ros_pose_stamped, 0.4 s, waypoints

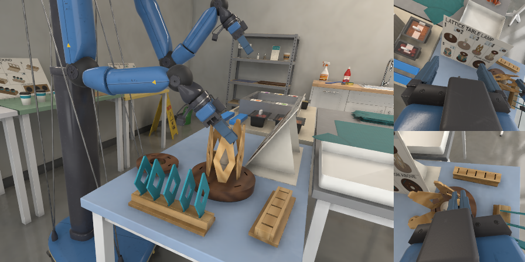R 562 -236 185, 72 4 -70, 5 -100 0, 8. L 581 200 436, 65 -2 -76, -3 -100 0, 94. Camera 580 -894 409, -17 94 -31, 98 20 7
right_pose: {position: {x: 0.5621, y: -0.2356, z: 0.1852}, orientation: {x: -0.920, y: -0.025, z: -0.390, w: 0.011}}
right_gripper: {position: 0.0075}
left_pose: {position: {x: 0.5815, y: 0.1998, z: 0.4355}, orientation: {x: 0.937, y: -0.014, z: 0.349, w: 0.006}}
left_gripper: {position: 0.0940}

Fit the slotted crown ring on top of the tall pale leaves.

right_pose: {position: {x: 0.5520, y: -0.2359, z: 0.1944}, orientation: {x: -0.920, y: -0.025, z: -0.390, w: 0.011}}
right_gripper: {position: 0.0175}
left_pose: {position: {x: 0.5816, y: 0.1998, z: 0.4355}, orientation: {x: 0.937, y: -0.014, z: 0.349, w: 0.006}}
